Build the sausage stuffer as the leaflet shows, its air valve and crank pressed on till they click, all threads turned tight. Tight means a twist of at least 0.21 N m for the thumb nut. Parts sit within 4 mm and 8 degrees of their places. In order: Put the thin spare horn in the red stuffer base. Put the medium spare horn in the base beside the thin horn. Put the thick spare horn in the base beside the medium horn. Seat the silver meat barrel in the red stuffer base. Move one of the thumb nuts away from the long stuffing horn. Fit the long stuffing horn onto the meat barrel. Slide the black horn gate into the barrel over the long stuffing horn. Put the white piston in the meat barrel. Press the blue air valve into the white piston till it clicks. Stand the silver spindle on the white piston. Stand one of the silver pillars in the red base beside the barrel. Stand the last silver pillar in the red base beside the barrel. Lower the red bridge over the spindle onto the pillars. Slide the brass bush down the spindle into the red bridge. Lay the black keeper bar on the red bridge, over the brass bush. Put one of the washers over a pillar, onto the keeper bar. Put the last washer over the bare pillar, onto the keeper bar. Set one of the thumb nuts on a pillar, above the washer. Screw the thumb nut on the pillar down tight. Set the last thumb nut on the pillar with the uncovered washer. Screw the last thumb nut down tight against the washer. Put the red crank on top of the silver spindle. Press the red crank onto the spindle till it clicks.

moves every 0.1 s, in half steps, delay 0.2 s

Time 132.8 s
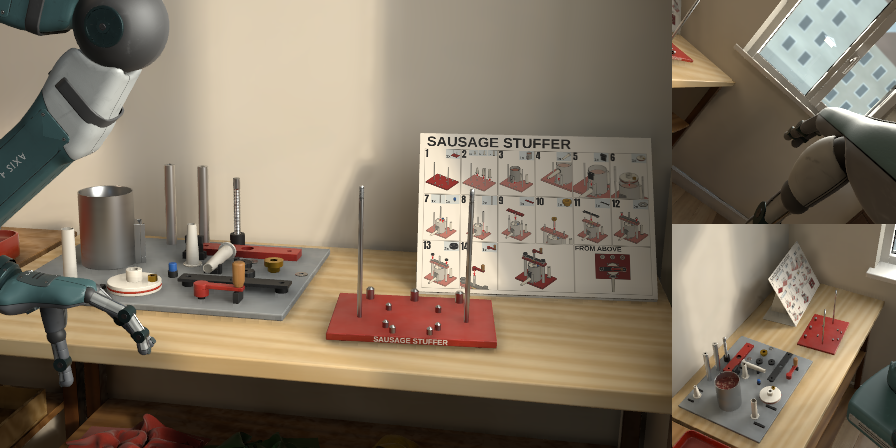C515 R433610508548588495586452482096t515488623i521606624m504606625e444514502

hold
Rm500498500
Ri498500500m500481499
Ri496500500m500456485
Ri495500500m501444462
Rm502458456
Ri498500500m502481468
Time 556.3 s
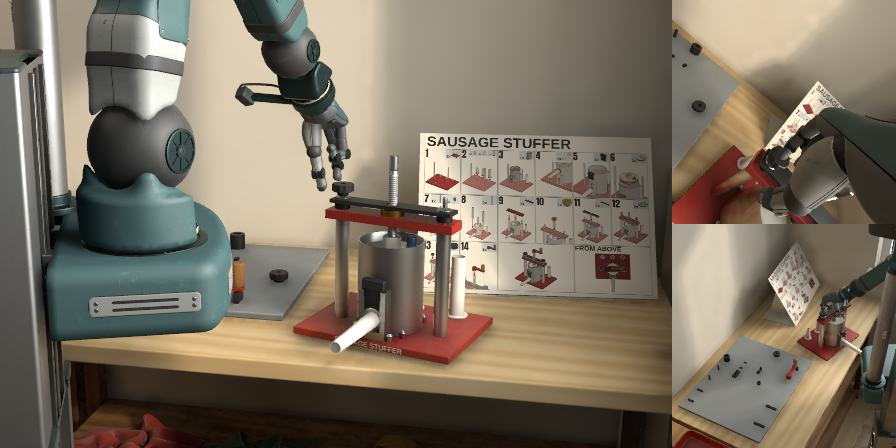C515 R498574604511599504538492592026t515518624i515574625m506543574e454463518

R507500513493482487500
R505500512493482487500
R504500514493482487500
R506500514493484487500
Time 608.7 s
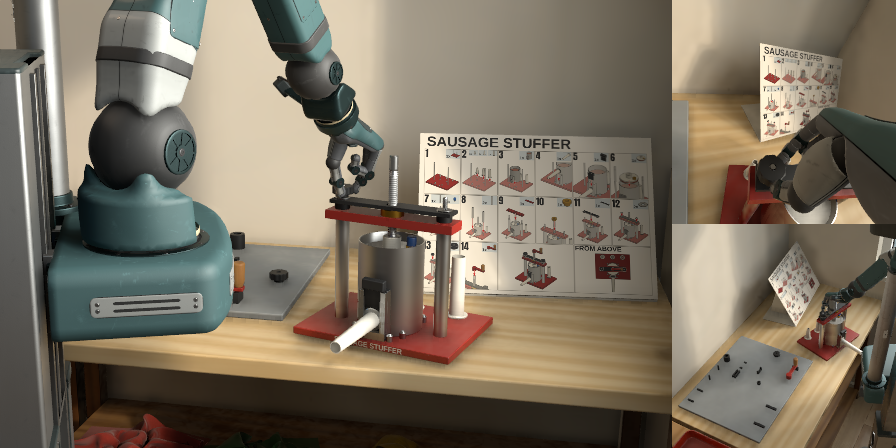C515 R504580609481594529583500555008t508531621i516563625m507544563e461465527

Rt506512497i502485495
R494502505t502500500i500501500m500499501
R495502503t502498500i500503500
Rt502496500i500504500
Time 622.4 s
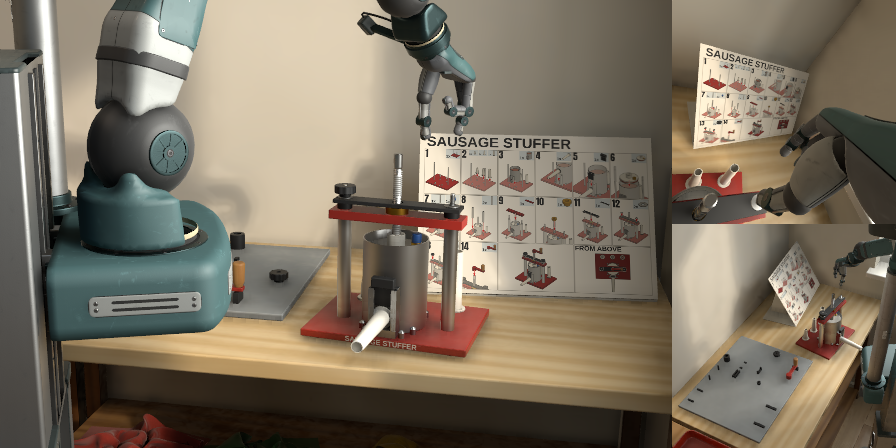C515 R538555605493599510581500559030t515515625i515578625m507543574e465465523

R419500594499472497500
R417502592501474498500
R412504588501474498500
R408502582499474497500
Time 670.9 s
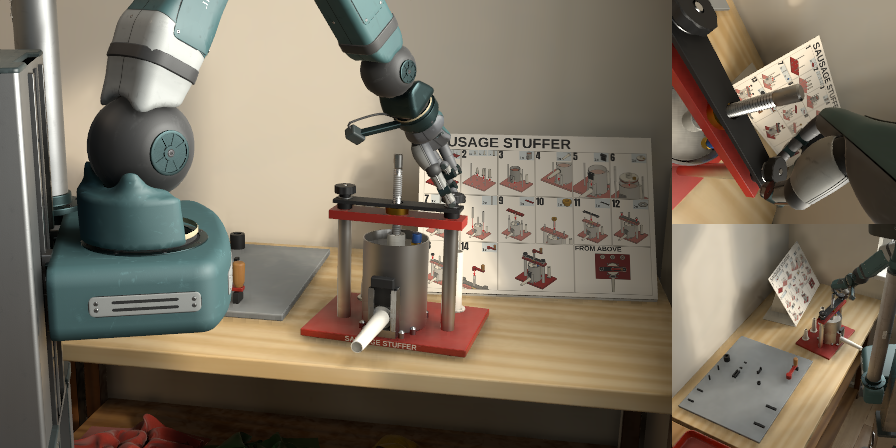C515 R543580598542590489526500597017t515523625i515567626m506543574e472469531

R506498500512536529500t504533488m500500497
R507498498514542529500m500500497
R508498496516544528500t504532488m500500497
R508498496519544527500m500500497
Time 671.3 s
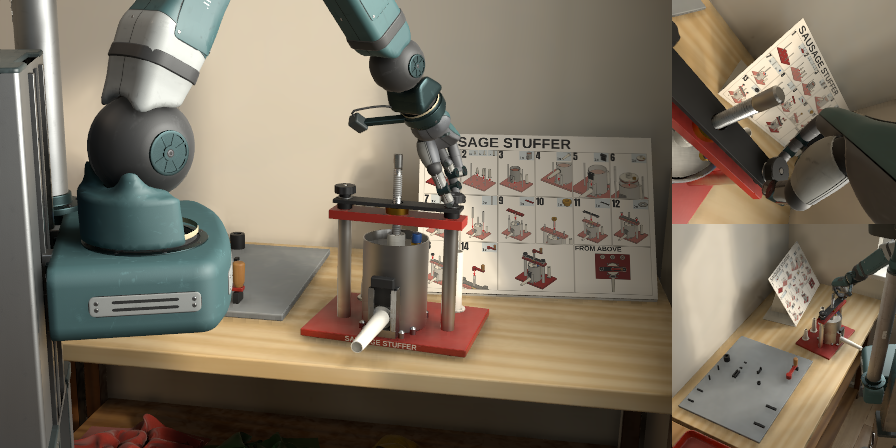C515 R543580598529595488540500592013t515526624i515565625m507544571e474470531

R506498495520544525500
R506498495521544521500m500500497
R504500493523544520500
R504500493526544518500
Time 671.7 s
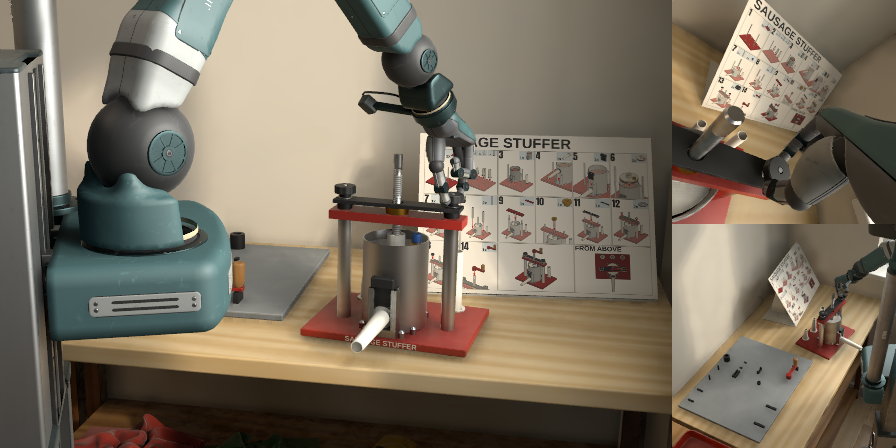C515 R544580598504600496569500573013t514526624i515565625m507544568e475470531

R504500493526544517500t506532488m500500497
R503500490529544515500
R501502490529542513500
R500502492526534510500m500501499
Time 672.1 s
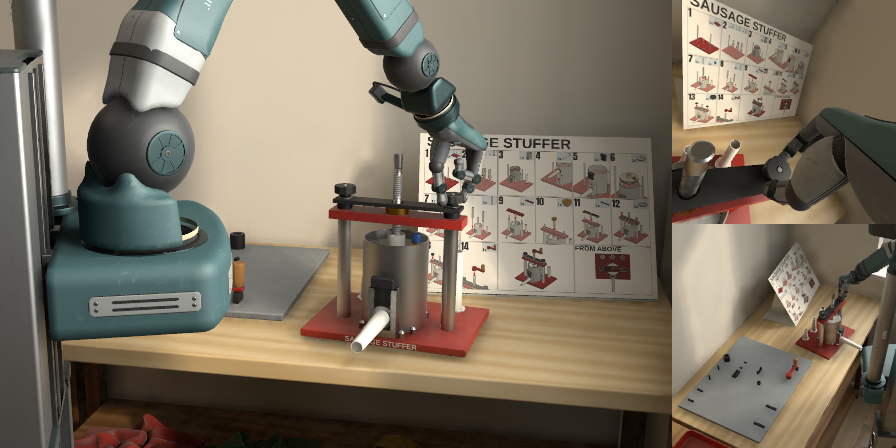C515 R544580598492599514588500548013t513526624i515565625m507544565e475470530

R500502494521526507500
R499502496511514504500
hold
hold
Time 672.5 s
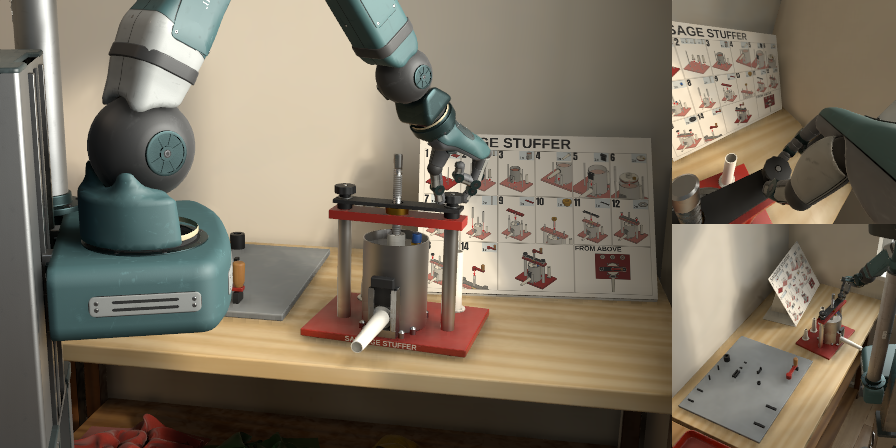C515 R544580598491594533596500527013t514526624i515565625m507544563e474469529

R501500498t505525492i504477492
Rt501509498i501492498
Rt500499500i500501500
Rt500497500i500503500
Rt500495500i500504500
Rt501493500i500507500m500499505
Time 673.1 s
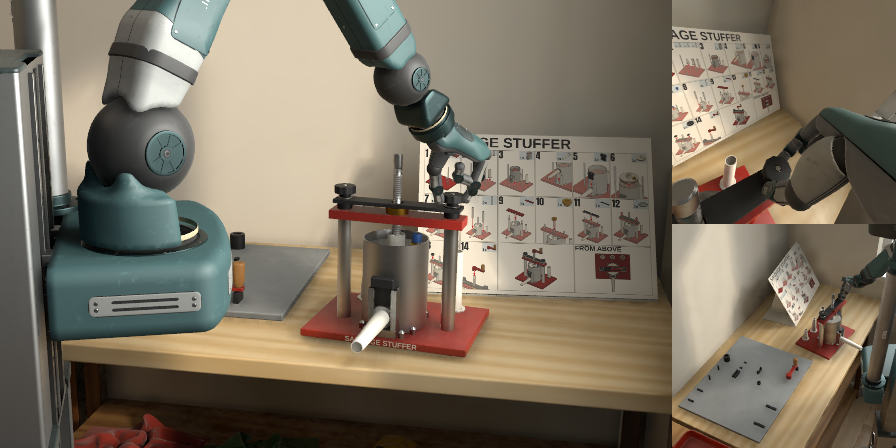C515 R544580597491593536597500524016t514525624i515567625m507545563e474469529

Rt501495500m500498507
Rt501498500i500503500m500499509
hold
R499498502490488497500m499501504
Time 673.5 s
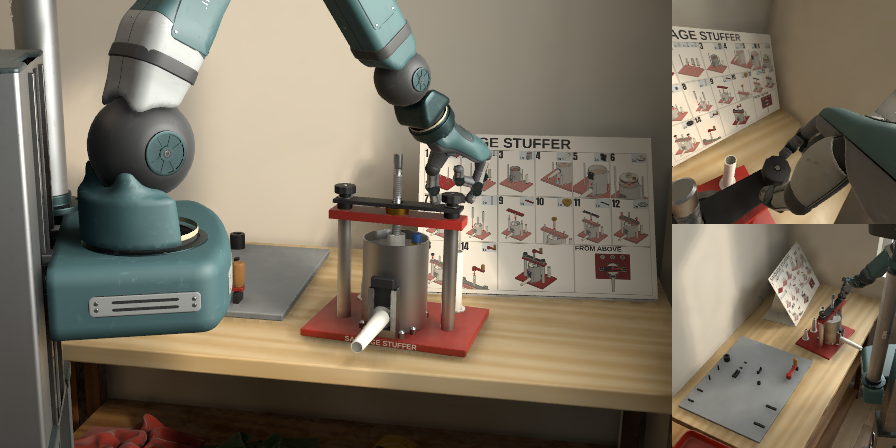C515 R544580597491593536597500524025t514519624i515574625m507543568e474469529

R501498504479474493500m499500503
R500498506468460488500
R500498508464448482500t500501500m500500501
R497498510463440478500
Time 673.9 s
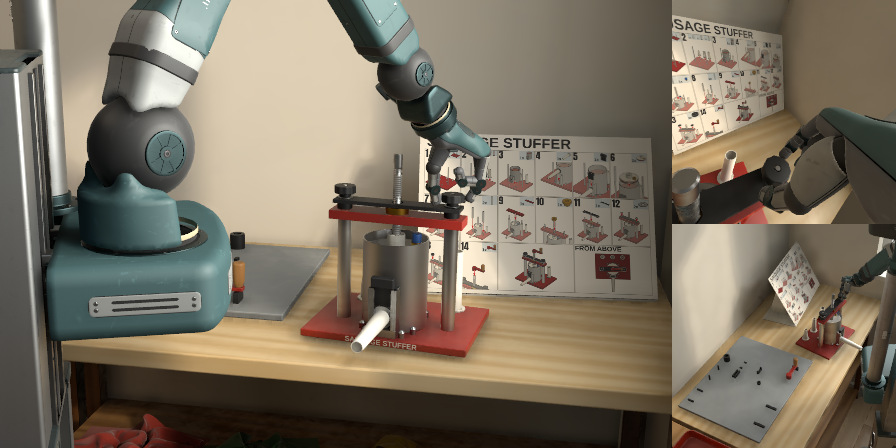C515 R544580597491596526594500535024t515519624i515574625m506543574e475469529

R495498509464438474500
R494500506467438471500
R492500506473438466500
R491500503476440463500
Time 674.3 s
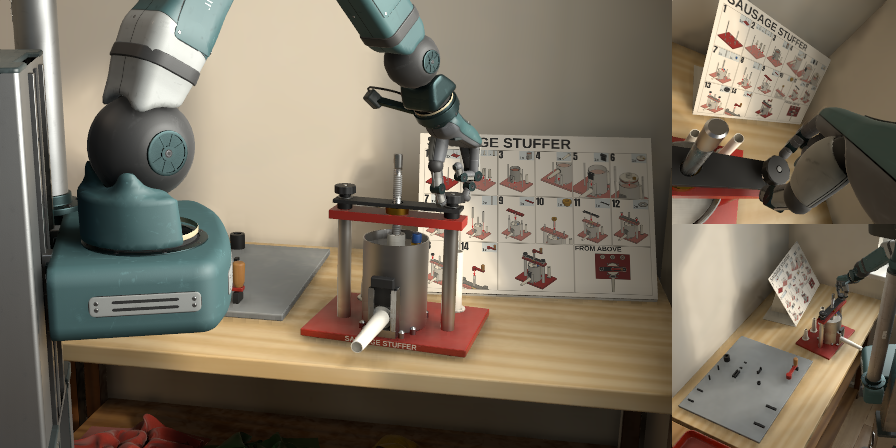C515 R544580598502600498572500570024t515520624i515574625m506543574e475470531

R491500503479442460500t500505500i500496500
R491502501484452464500
R494502500488464471500i500496500
R496500501495482484500t500504500i500496500
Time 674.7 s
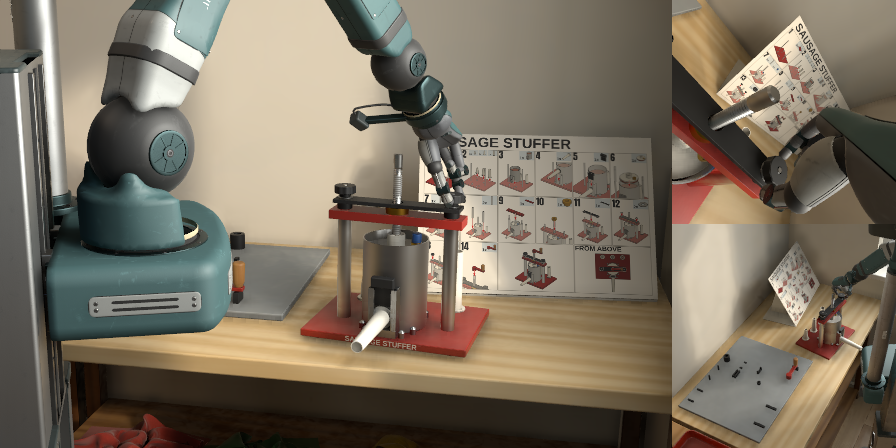C515 R544580598532594488537499593021t515522624i515573625m506543574e473469531

Rt500504500i500496500
R500500500t500499500i500496500
Ri500495500
R502500501502508507500t501506499i501495499
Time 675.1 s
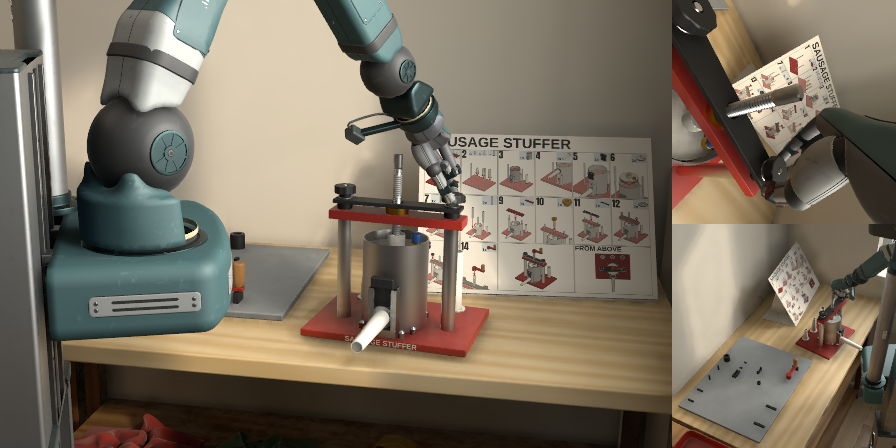C515 R543580598542590489526500597016t515524624i515569625m506543574e472469531

R504500499505518516500t502519495i502484495m500500498
R504498499509528526500t503530490i504474490m500500497
R506498500512536529500t504533488i505471487m500500497
R507498498514542529500i505471487m500500497
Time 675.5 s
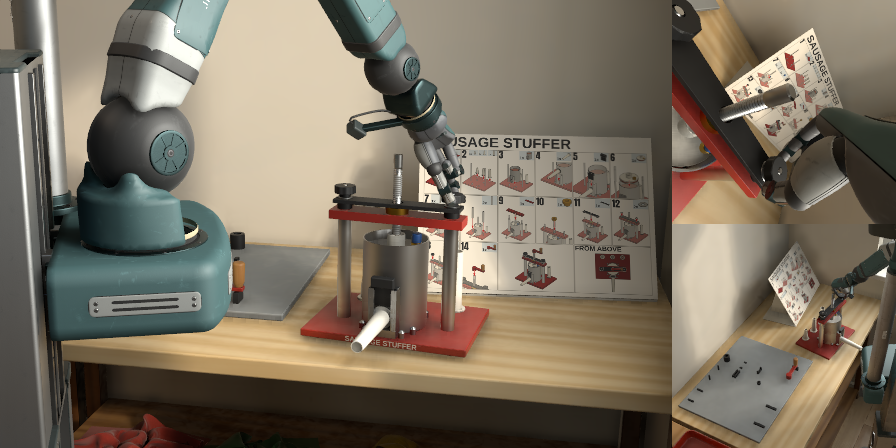C515 R544580598535593488534499594014t514525624i516566625m506543573e473469531

R508498496516544528500i505471488m500500497
R508498494519544527500t507533488m500500497
R506500494520544525500i504472488m500500497
R504500493520544523500
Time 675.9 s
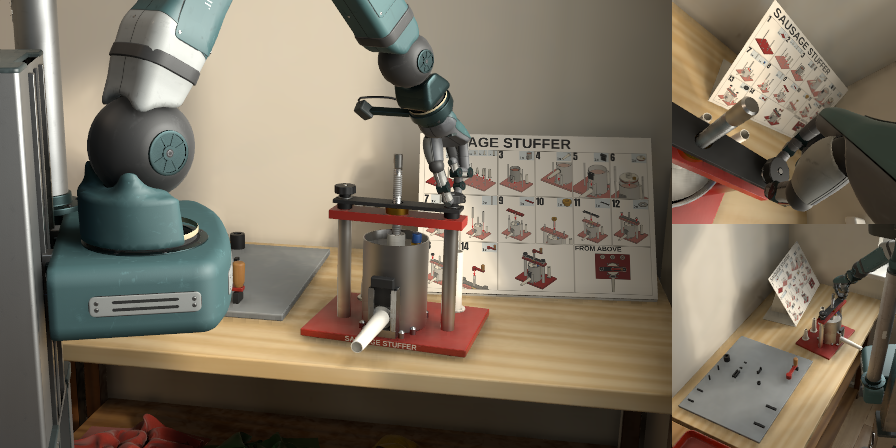C515 R544580598514599491556500583013t511526624i516565625m506543570e474470531

R504500493523544522500t511532488m500500497
R505502491526544518500
R504502489526544517500t513532488m500500497
R503502490529544515500
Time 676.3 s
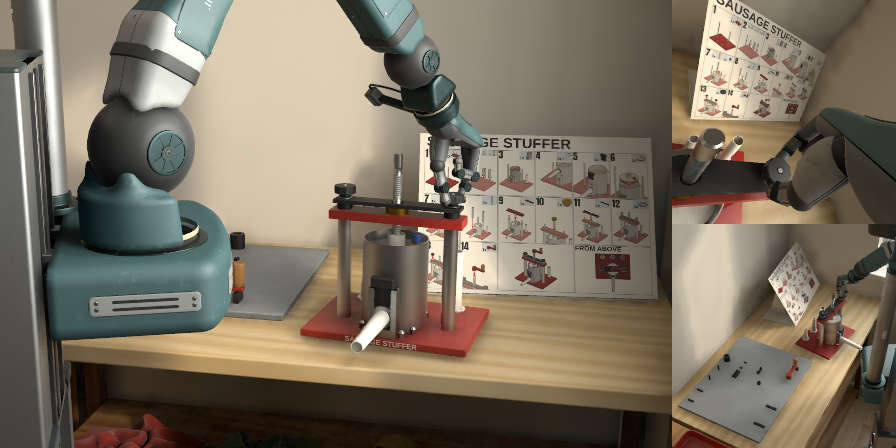C515 R544580598495600506581500558013t509526624i517565625m506543566e475470531

R501502490529542513500
R501502490526534510500t513532488m500501499
R500504492521526507500
R502502494513516504500
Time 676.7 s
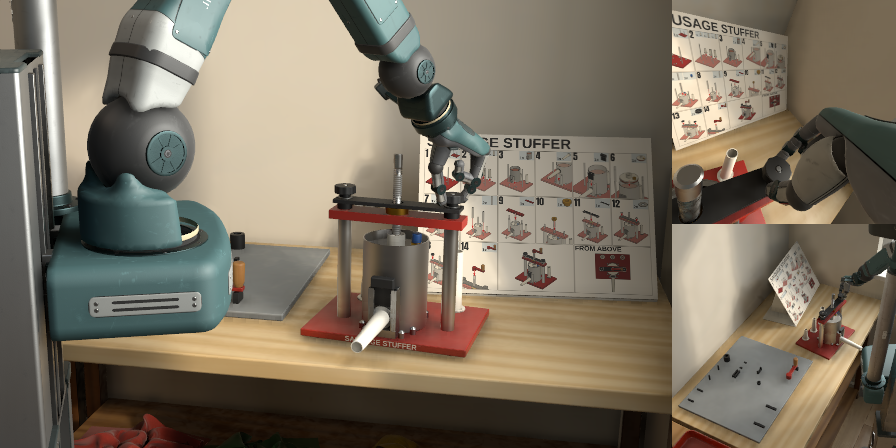C515 R544580598491596526594500535012t510527624i517566625m506543564e475469529

R501502496
hold
hold
Rt507516496i501484496
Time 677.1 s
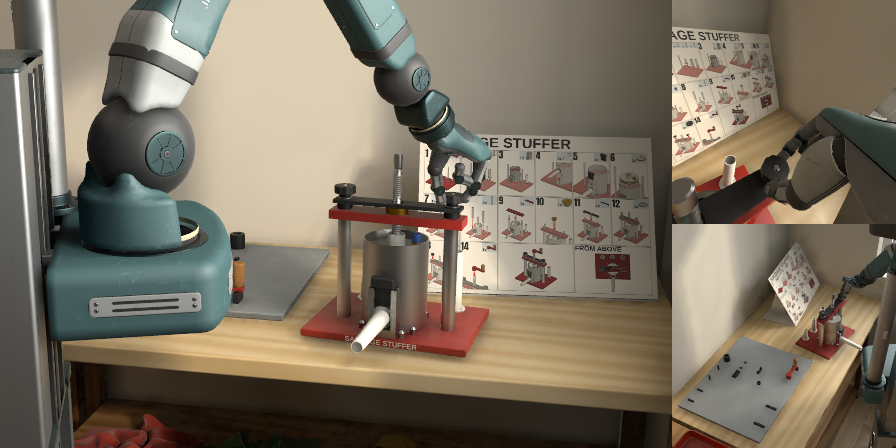C515 R544580597491593537597500523012t512528624i516566625m506544563e474469529

Rt500499500i500499500
Rt500498500i500502500
Rt501496500i501504500
Rt502492500i500506500m500499503
Rt504492500i500507500m500500506
Rt503496500i499503500m500498507
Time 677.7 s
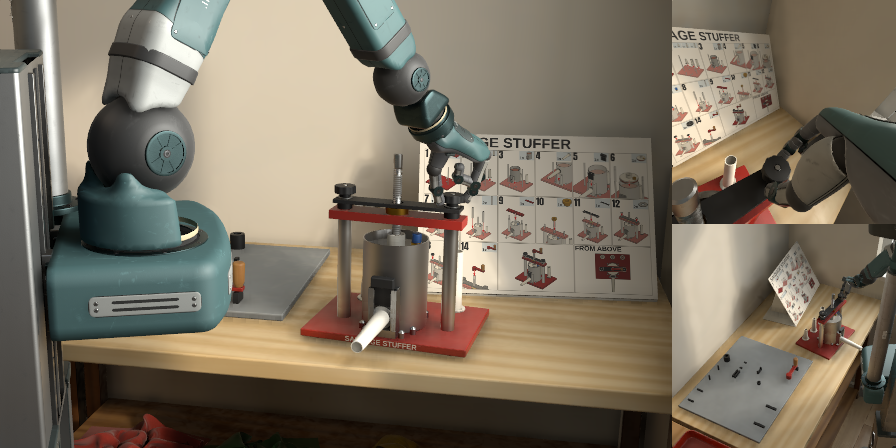C515 R544580597491593537597500523016t511525624i516569625m506544563e474469529

Rm500500506
R501500503494494498500m500500505
R500498506485480495500t500501501m500501504
R499498510474466490500
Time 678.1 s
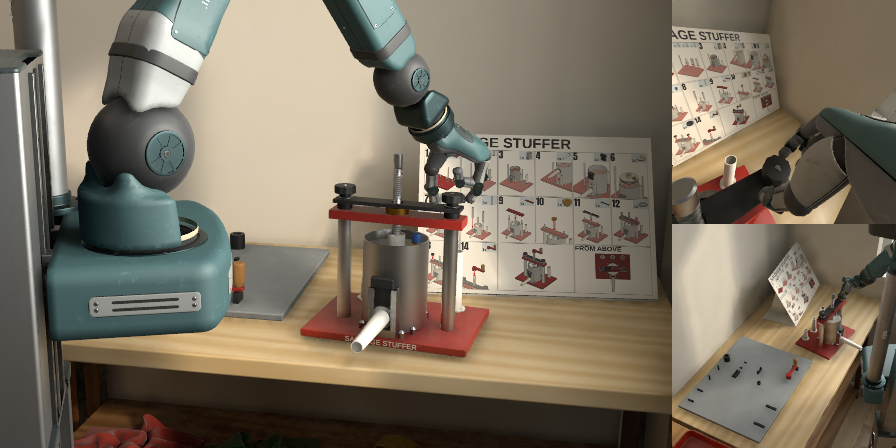C515 R544580597491593537597500523025t515518624i516574625m506543570e474469529

R499498510465452485500
R497500510462444480500
R495500509463438476500
R494500506467438473500
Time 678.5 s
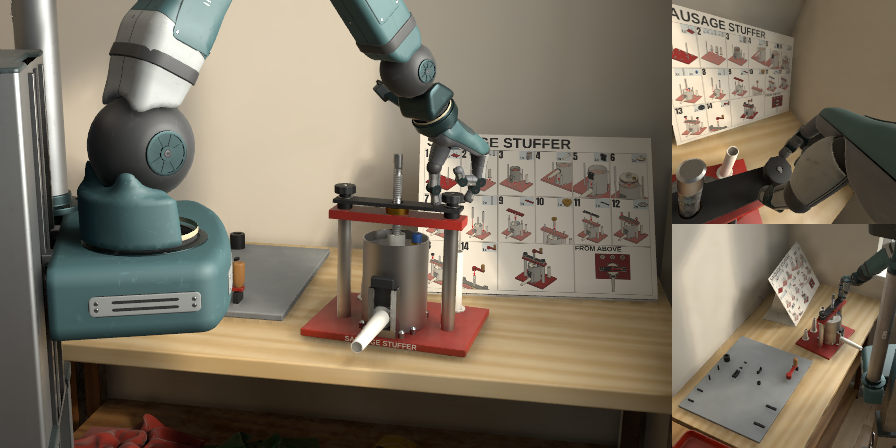C515 R544580598492598519590499543024t515519625i515574625m506544574e475470530

R492498504470438468500
R492500504473440465500
R491502503476440461500
R491502501480448462500t501506500i500495500
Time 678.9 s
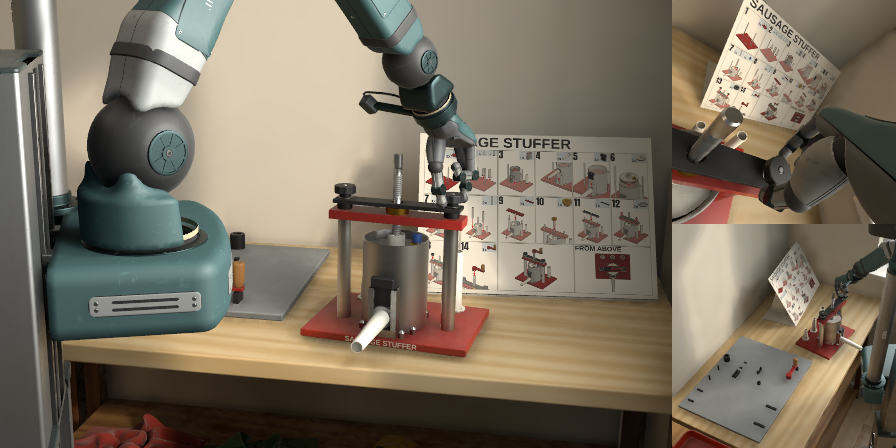C515 R544580598509599494563500577024t515519625i515574625m506544574e475470531

R491502501485458466500
R494502500493474477500t500506500i500495500
R498502499497488489500t500501500i500495500
R500500500i500495500
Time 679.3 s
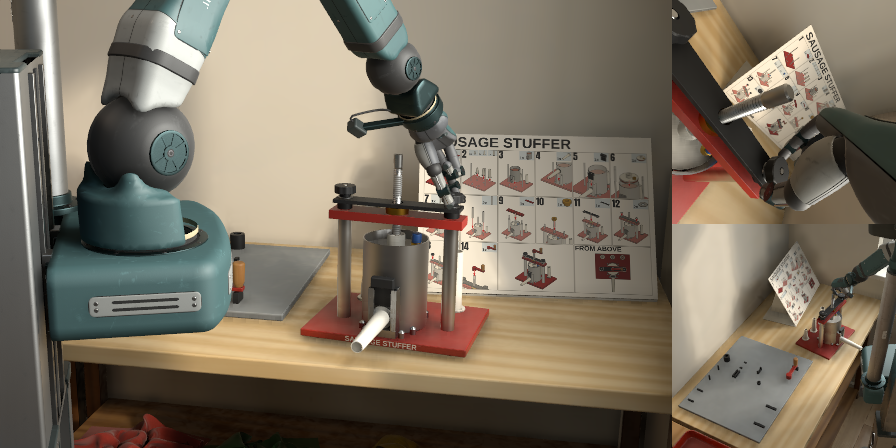C515 R543580598534593488534500594021t515522625i515572625m506544574e473469531

Ri500495500
R500500500501504504500t500509498i500494498
R502498501503512511500t501521494i502483494m500500498
R504498499506524521500t502532489i504473489m500500497
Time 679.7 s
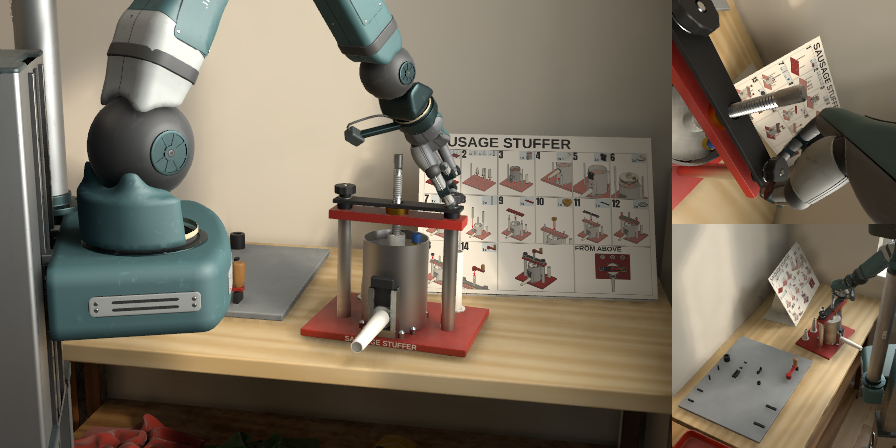C515 R543580598543590489526500597017t516523625i515567626m506544574e472469531

R506498500510534528500t503534487i505470487
R506498500514540529500m500500497
R509496499516542528500t506533488m500500497
R507498498517544526500t507533487m500500497
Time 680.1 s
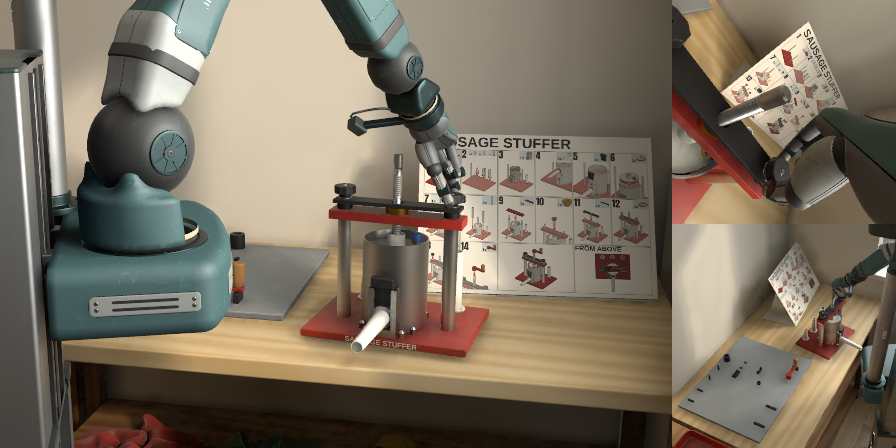C515 R543580598529595488539500592013t513526624i515565625m506544571e473470532

R507498498519544527500t509533487i502472488m500500497
R506498495520544523500
R506498494523544522500t514533487m500500497
R507498492523544520500
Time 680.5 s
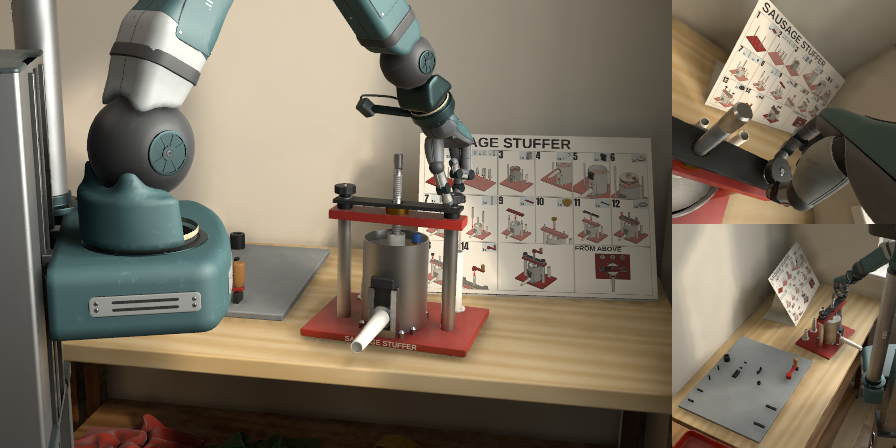C515 R543580599507600495565500576012t508526624i518564625m506544568e475470532

R507498490526544518500t517533487m500500497
R505500489528544517500
R505500489531544516500t519533487m500501498
R504500489529540513500
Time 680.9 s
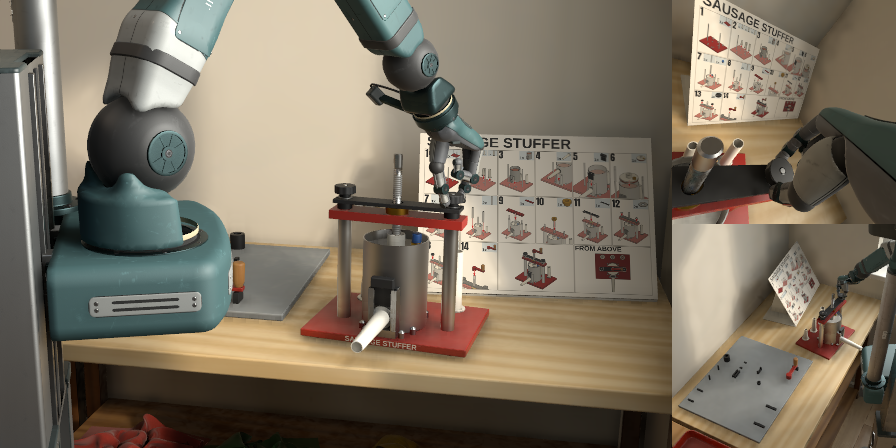C515 R543580599493599511585500553012t506527623i517565625m506544565e475470531

R504502489524532510500
R505502491517522505500t521532487
R504500493
hold
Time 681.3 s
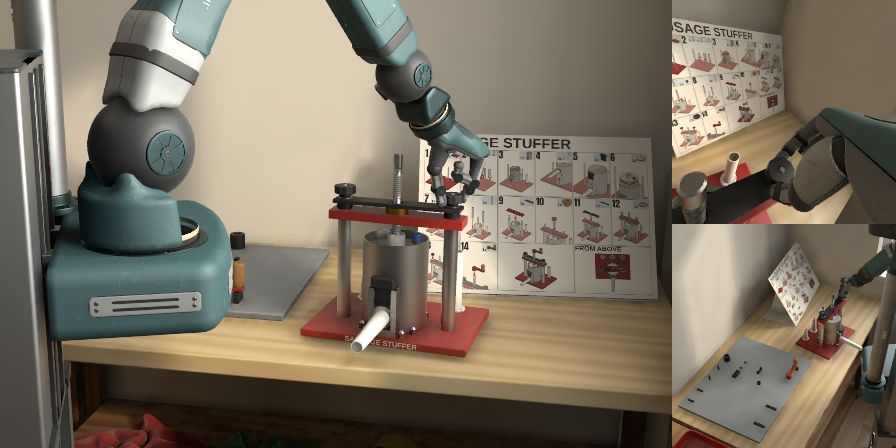C515 R543580598491594532596500528012t506528623i517566625m506545563e475469529

Rt522532487
hold
Rt513517496i501484495
Rt499500500i500499500
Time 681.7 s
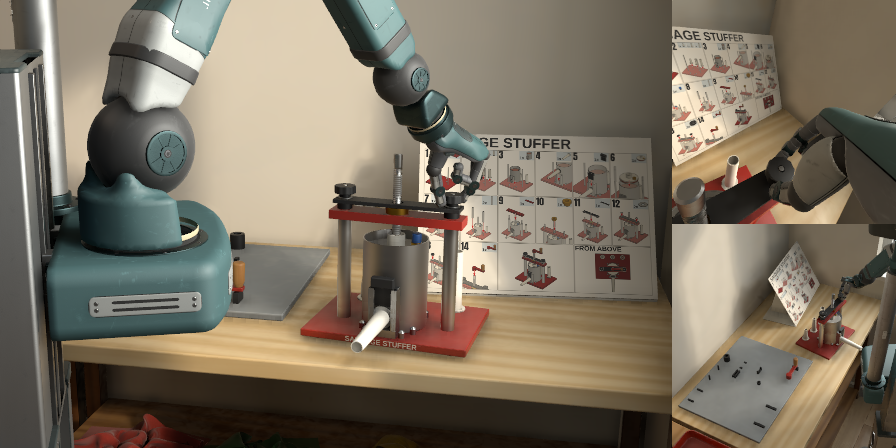C515 R543580598491593536597500525012t507528623i517566625m506545563e474469529

Rt499498500i500502500
Rt499496500i500504500
Rt503492500i500507500m500499503
Rt507492501i499508500m500499507
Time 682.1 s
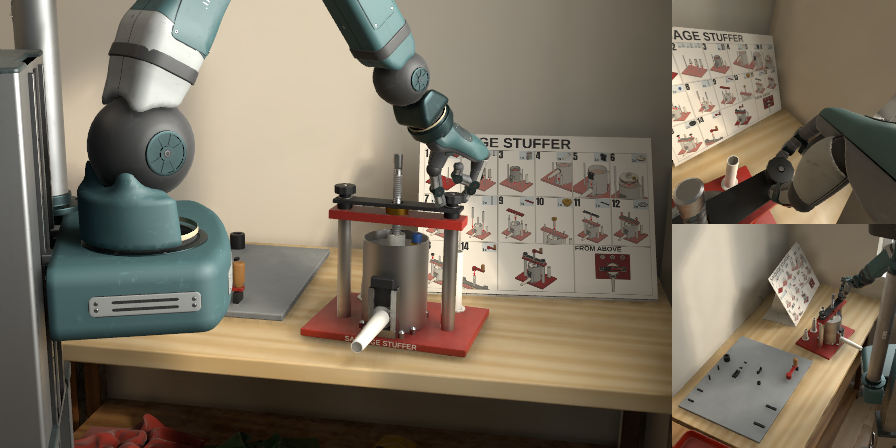C515 R544580598491593536597500524015t506526623i517568626m506545563e474469529

Rt507495501i498503500m500498507
Rt506499501m500500507
R503500499494494498500t503501500m500500505
R504498499485484495500
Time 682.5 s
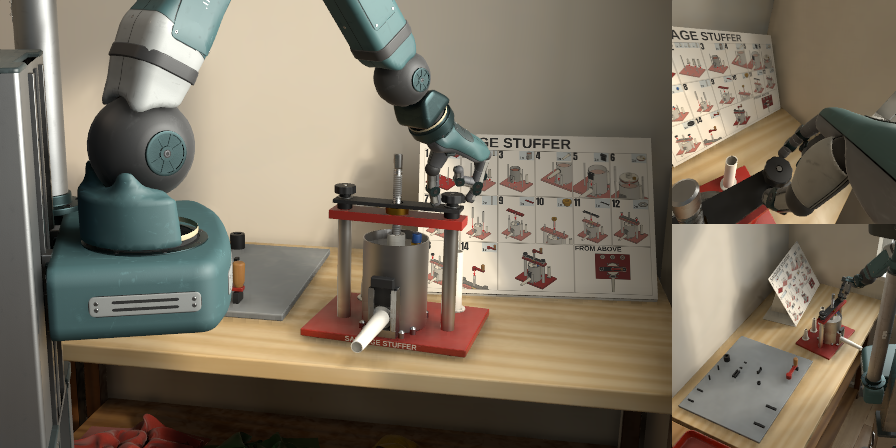C515 R544580598491593536597500524026t511518624i516575626m506543569e475469529

R504496501474470490500t501501500
R501496504465454485500m500500501
R500496508462444480500
R497498510463440476500
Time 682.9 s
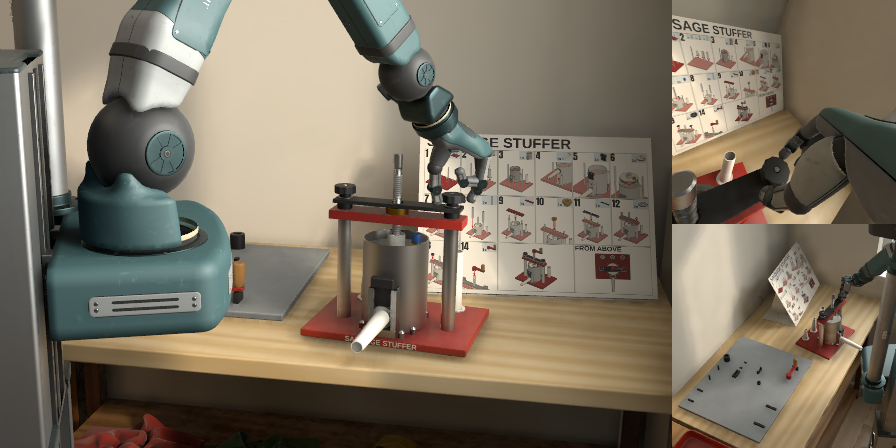C515 R545580597491596526594499534024t514519624i515574626m506543573e475469529

R495498511467440473500
R493498508469440472500
R492500506473440466500
R490500505476442463500
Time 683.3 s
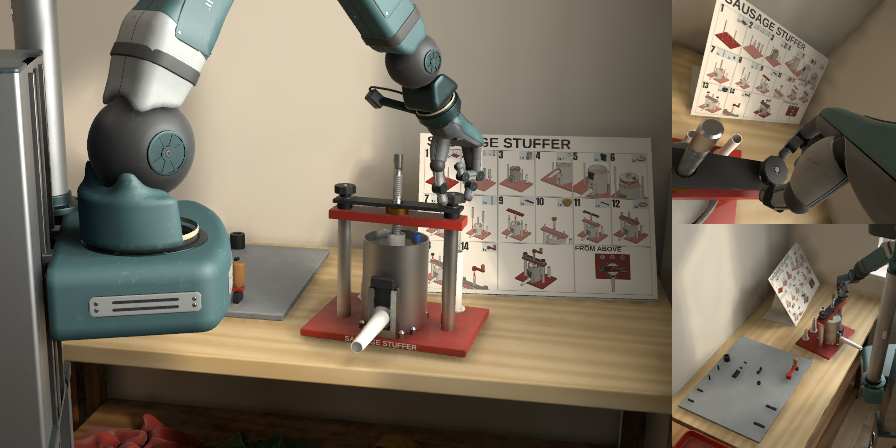C515 R545580598502600499572499569024t515520624i515574626m506543574e475470531

R488500505482448463500t500505500i500494500
R491500501487458469500
R494502500492474479500t500505500i500494500
R497502501497488489500t500499500i500494500
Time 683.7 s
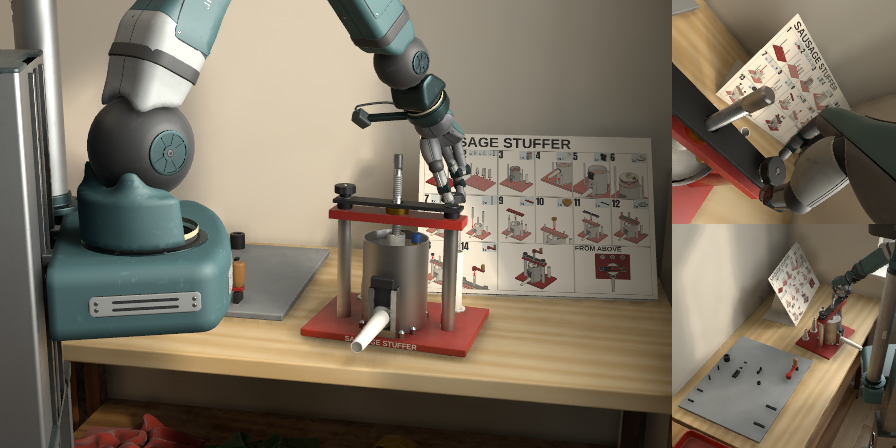C515 R544579599530595488539500592023t515520624i515573626m506543574e473469531

Ri500494500
Ri500494500
R502500501501506504500t501507499i501494498
R503498499504514514500t502520495i503483494m500500498
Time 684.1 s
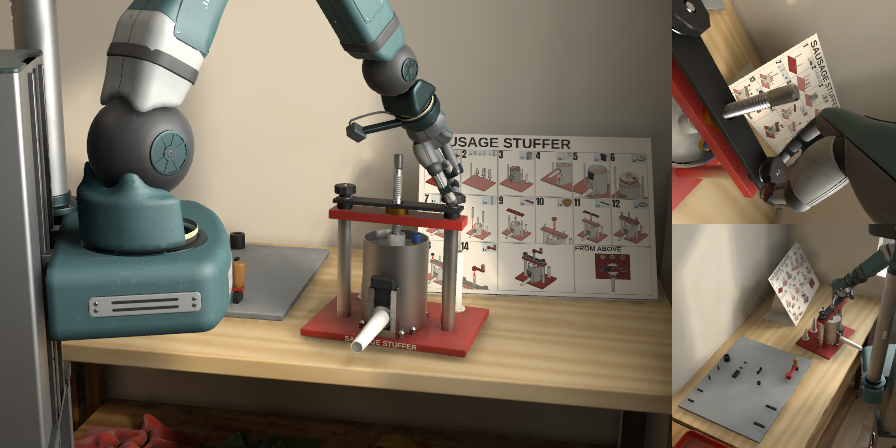C515 R544579599541590489527500596018t515521625i515566626m506543574e473469531

R505498497508526521500t503531490i505473488m500500497
R507498498512536529500t503533488i505470486
R508498496515544532500m500500497
R508498494518548531500t506533489m500500497
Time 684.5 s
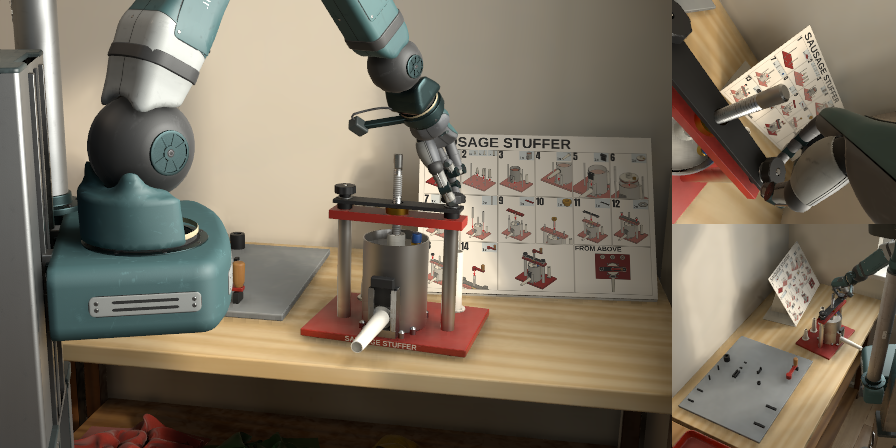C515 R544579599532594488536500593015t515524624i516564625m506543573e473469531

R509498492520550529500m500500497
R507500490523550526500t510533489m500500497
R507500490524550524500
R506502487526550523500t515532489i503471487m500500497
